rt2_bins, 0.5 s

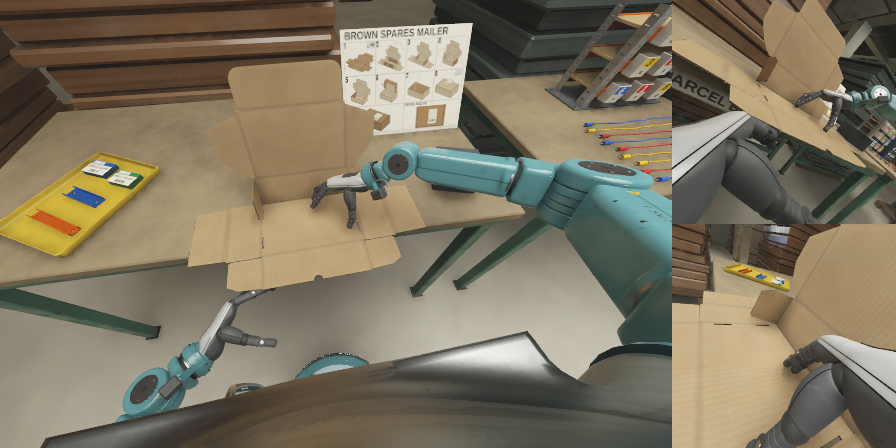R 502 -67 838, -25 32 -91, 70 71 6, 96, tips 16 -9 122, 21 104 125, 4 106 125. L 291 107 798, 1 -98 -18, -100 -1 0, 96, tips 15 12 123, 21 -106 124, 4 -106 126. Base. Head -10 56. Camera 153 -13 1310, 55 -10 -83, -18 -98 0

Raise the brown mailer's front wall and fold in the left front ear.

0 128 128 128 128 128 128 31 128 128 128 128 128 128 128 128 128 132 131 164 145 128 117 0 128 128 128 128 128 128 128 128 128 128 128 128 128 128
